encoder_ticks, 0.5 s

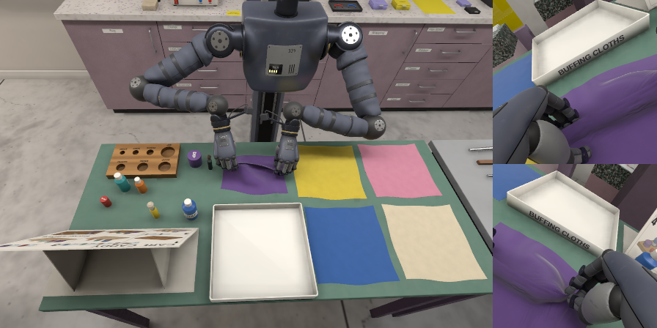R joints 31 64 -50 142 31 -74 73, 409 -187 51, 3 19 -98, 100 0 3, 0, tips 13 45 122, 21 56 126, 3 55 125, -12 49 119, -28 51 109. L joints 51 21 -83 126 13 -97 93, 408 -28 17, 7 -19 -98, -100 0 -7, 23, tips 15 -22 125, 21 -62 125, 4 -59 125, -13 -60 122, -28 -64 109. Torso joints 682. Base. Camera 978 -198 826, -59 6 -80, 6 100 3
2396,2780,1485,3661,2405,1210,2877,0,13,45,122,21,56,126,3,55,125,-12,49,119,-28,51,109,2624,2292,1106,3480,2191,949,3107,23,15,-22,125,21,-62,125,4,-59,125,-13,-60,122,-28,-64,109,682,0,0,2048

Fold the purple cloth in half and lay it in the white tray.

2396,2780,1485,3661,2405,1210,2877,0,20,74,105,19,35,116,5,45,120,-12,49,119,-28,51,109,2624,2292,1104,3480,2187,949,3108,2,15,-35,124,21,-52,125,4,-49,126,-13,-50,122,-28,-54,109,682,0,0,2048
